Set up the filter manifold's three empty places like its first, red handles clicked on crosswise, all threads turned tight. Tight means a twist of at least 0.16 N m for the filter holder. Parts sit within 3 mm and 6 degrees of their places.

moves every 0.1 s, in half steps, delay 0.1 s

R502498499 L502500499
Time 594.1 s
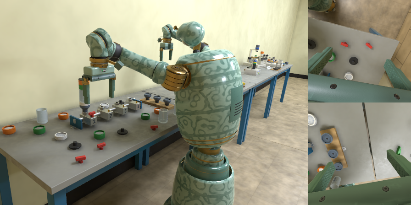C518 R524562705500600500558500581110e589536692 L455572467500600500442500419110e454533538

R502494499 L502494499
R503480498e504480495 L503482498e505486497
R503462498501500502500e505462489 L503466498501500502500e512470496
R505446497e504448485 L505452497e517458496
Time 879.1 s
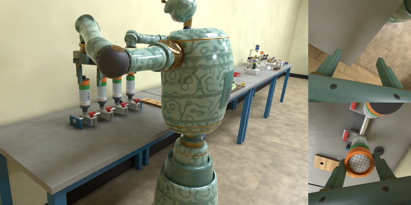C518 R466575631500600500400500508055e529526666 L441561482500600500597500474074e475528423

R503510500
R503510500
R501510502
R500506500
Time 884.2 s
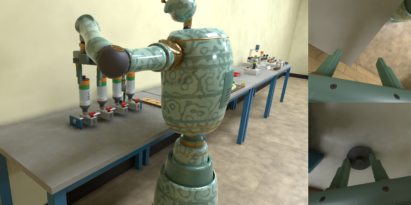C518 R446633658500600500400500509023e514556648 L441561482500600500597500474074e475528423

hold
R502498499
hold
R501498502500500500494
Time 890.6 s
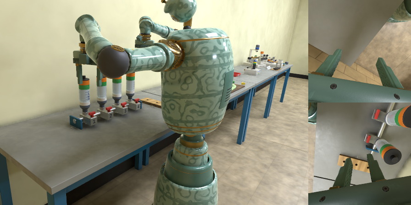C518 R488555615500600500401500512032e535516668 L441561482500600500597500474074e475528423

hold
hold
hold
hold
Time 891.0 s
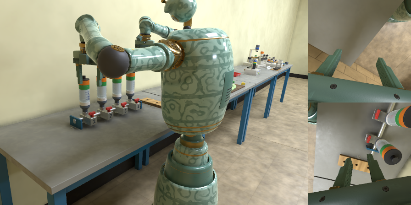C518 R488555615500600500401500512032e535516668 L441561482500600500597500474074e475528423

hold
hold
hold
hold
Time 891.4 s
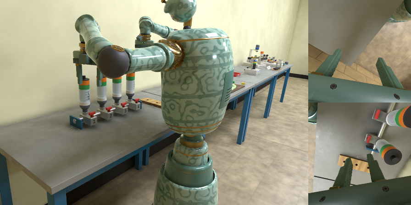C518 R488555615500600500401500512032e535516668 L441561482500600500597500474074e475528423

done
